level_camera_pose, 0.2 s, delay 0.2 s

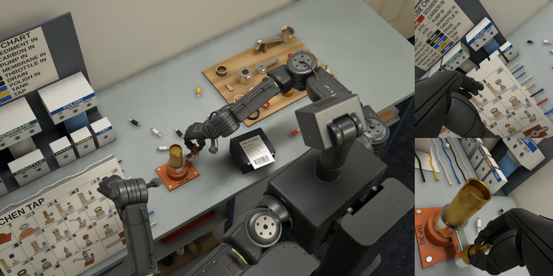R -34 1493 950, 0 100 0, -92 0 38, 11, tips 14 26 105, 20 50 106, 5 50 106, -9 36 47, -18 35 43. L -227 1296 665, 0 100 0, 65 0 -76, 81, tips 13 10 103, 18 -89 104, 3 -90 105, -11 -90 102, -24 -88 86. Base. Camera 1597, 0 83 55, 100 -1 0
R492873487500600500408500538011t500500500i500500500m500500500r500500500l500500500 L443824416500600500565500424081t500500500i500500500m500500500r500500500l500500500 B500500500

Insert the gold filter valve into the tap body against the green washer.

R492875487500600500408500538000t501511497i499495498m500495498
